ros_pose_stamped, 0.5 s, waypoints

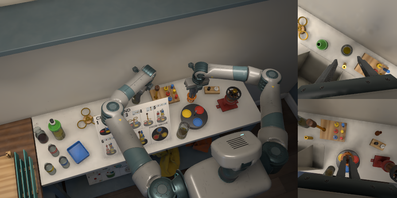R 620 -179 181, 1 0 -100, -2 -100 0, 11. L 737 99 133, 10 9 -99, 64 -77 0, 81. Base. Camera -111 404 1678, 45 -19 -87, -31 -95 4
right_pose: {position: {x: 0.6204, y: -0.1786, z: 0.1806}, orientation: {x: -1.000, y: 0.008, z: -0.006, w: 0.001}}
right_gripper: {position: 0.0106}
left_pose: {position: {x: 0.7372, y: 0.0986, z: 0.1327}, orientation: {x: -0.939, y: -0.337, z: -0.064, w: 0.023}}
left_gripper: {position: 0.0805}
base: {forward: 0.0000, left: 0.0000, turn_left: 0.000}

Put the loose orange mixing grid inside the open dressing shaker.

right_pose: {position: {x: 0.5161, y: -0.1058, z: 0.2346}, orientation: {x: -1.000, y: 0.008, z: -0.001, w: 0.002}}
right_gripper: {position: 0.0000}
left_pose: {position: {x: 0.7171, y: 0.1728, z: 0.1835}, orientation: {x: -0.923, y: -0.383, z: -0.036, w: 0.015}}
left_gripper: {position: 0.0875}
